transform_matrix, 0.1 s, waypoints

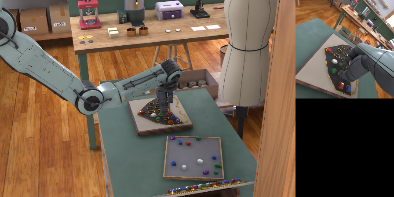R 681 170 58, -1 -8 -100, 28 96 -8, 10, tips 20 34 149, 21 73 148, 8 52 89, -13 48 79. Camera 52 -1232 993, 32 81 -49, 92 -39 -3
matrix: -0.959 0.282 -0.011 0.681 0.282 0.956 -0.080 0.170 -0.013 -0.080 -0.997 0.058; gripper: 0.010; thumb: 0.020 0.034 0.149; index: 0.021 0.073 0.148; middle: 0.008 0.052 0.089; ring: -0.013 0.048 0.079

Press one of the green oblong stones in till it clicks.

matrix: -0.957 0.288 -0.029 0.680 0.289 0.953 -0.087 0.165 0.003 -0.091 -0.996 0.043; gripper: 0.012; thumb: 0.020 0.035 0.149; index: 0.019 0.080 0.150; middle: 0.008 0.052 0.090
